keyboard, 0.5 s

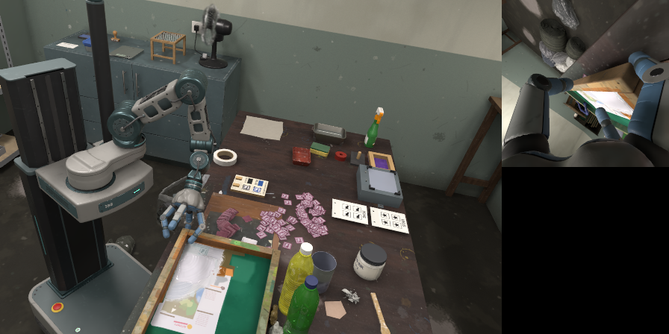R -132 919 885, -15 63 -76, 98 0 -20, 63, tips 0 -41 158, 100 0 149, 0 41 158, -124 0 138. Camera 1006, 7 57 82, 99 -12 0

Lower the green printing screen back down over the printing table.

> d4 f11 w14 i2
